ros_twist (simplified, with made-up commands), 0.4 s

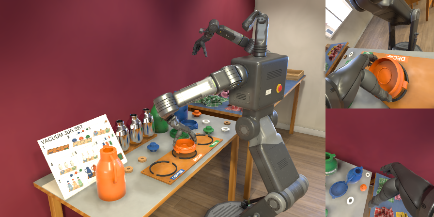R 575 -188 522, 0 0 -100, 100 0 0, 96, tips 15 -12 123, 21 106 124, 4 106 125, -13 107 122, -28 104 102. L 280 252 75, -1 0 -100, 49 87 0, 96, tips 16 17 121, 21 -113 120, 4 -113 123, -13 -107 122, -28 -105 102. Base. Camera -779 1297 811, 73 -61 -33, -65 -76 -2

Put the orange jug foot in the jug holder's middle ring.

right_twist: {linear: {x: 0.000, y: 0.000, z: 0.000}, angular: {x: 0.00, y: 0.00, z: 0.00}}
right_gripper: {position: 0.096}
right_thumb: {thumb_x: 0.000, thumb_y: 0.000, thumb_z: 0.000}
right_index: {index_x: 0.000, index_y: 0.000, index_z: 0.000}
right_middle: {middle_x: 0.000, middle_y: 0.000, middle_z: 0.000}
right_ring: {ring_x: 0.000, ring_y: 0.000, ring_z: 0.000}
right_little: {little_x: 0.000, little_y: 0.000, little_z: 0.000}
left_twist: {linear: {x: 0.007, y: -0.001, z: -0.073}, angular: {x: 0.01, y: 0.02, z: -0.01}}
left_gripper: {position: 0.096}
left_thumb: {thumb_x: 0.000, thumb_y: 0.000, thumb_z: 0.000}
left_index: {index_x: -0.002, index_y: 0.003, index_z: -0.002}
left_middle: {middle_x: 0.000, middle_y: 0.000, middle_z: 0.000}
left_ring: {ring_x: 0.002, ring_y: 0.005, ring_z: 0.000}
left_little: {little_x: 0.000, little_y: 0.000, little_z: 0.000}
cmd_vel: {linear: {x: 0.000, y: 0.000}, angular: {z: 0.000}}
